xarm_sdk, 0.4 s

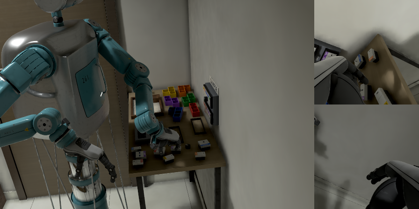R 276 -391 237, 0 0 -100, 100 0 0, 96, tips 15 -12 123, 21 106 124, 4 106 125. L 423 5 71, -18 25 -95, -81 -58 0, 34, tips 15 -13 124, 15 -81 125, 6 -43 74. Base. Camera 683 -1116 841, -23 87 -43, 97 21 -8
right.set_servo_cartesian([276.4, -390.7, 236.8, -180.0, 0.1, 90.1])
right.set_gripper_position(850)
right.move_thumb(15.0, -12.0, 123.1)
right.move_index(21.2, 105.6, 124.3)
right.move_middle(4.0, 106.3, 125.3)
left.set_servo_cartesian([423.2, 5.2, 70.9, 180.0, 17.7, -54.3])
left.set_gripper_position(305)
left.move_thumb(15.3, -12.6, 124.3)
left.move_index(15.3, -81.1, 125.3)
left.move_middle(5.8, -43.0, 74.4)
base.move(0.0, 0.0, 0.0)

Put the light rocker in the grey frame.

right.set_servo_cartesian([276.4, -390.7, 236.8, -180.0, 0.0, 90.1])
left.set_servo_cartesian([418.9, 11.8, 53.5, 180.2, 17.4, -54.1])
left.set_gripper_position(301)
left.move_thumb(15.5, -13.0, 124.0)
left.move_index(15.5, -81.0, 126.0)
left.move_middle(5.8, -43.0, 74.6)
